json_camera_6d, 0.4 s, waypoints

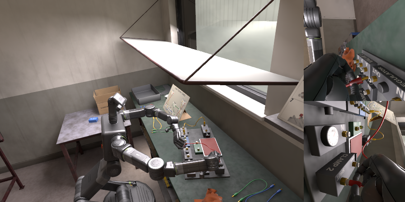R 441 401 1221, 78 43 45, -29 -39 88, 1, tips 14 36 106, 18 57 110, 6 45 63, -10 44 56, -22 42 51. L 240 337 1368, 72 69 -8, 49 -43 76, 1, tips 17 -34 106, 19 -56 108, 7 -45 62, -10 -43 55, -22 -42 50. Base. Camera 1025, -13 -90 -42
{"right": {"position": [0.441, 0.401, 1.221], "rotation": [-0.549, 0.817, 0.176, -0.292, -0.385, 0.875], "gripper": 0.001, "thumb": [0.014, 0.036, 0.106], "index": [0.018, 0.057, 0.110], "middle": [0.006, 0.045, 0.063], "ring": [-0.010, 0.044, 0.056], "little": [-0.022, 0.042, 0.051]}, "left": {"position": [0.240, 0.337, 1.368], "rotation": [-0.493, 0.583, 0.646, 0.491, -0.427, 0.760], "gripper": 0.001, "thumb": [0.017, -0.034, 0.106], "index": [0.019, -0.056, 0.108], "middle": [0.007, -0.045, 0.062], "ring": [-0.010, -0.043, 0.055], "little": [-0.022, -0.042, 0.050]}, "base": [0.000, 0.000, 0.000]}

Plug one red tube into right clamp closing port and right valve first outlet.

{"right": {"position": [0.441, 0.400, 1.221], "rotation": [-0.554, 0.816, 0.166, -0.290, -0.376, 0.880], "gripper": 0.000, "thumb": [0.020, 0.058, 0.092], "index": [0.024, 0.033, 0.092], "middle": [0.006, 0.045, 0.063], "ring": [-0.010, 0.044, 0.056], "little": [-0.021, 0.042, 0.051]}, "left": {"position": [0.241, 0.338, 1.367], "rotation": [-0.493, 0.582, 0.647, 0.491, -0.428, 0.759], "gripper": 0.001, "thumb": [0.017, -0.044, 0.102], "index": [0.021, -0.046, 0.102], "middle": [0.007, -0.045, 0.061], "ring": [-0.010, -0.044, 0.055], "little": [-0.021, -0.041, 0.051]}, "base": [0.000, 0.000, 0.000]}
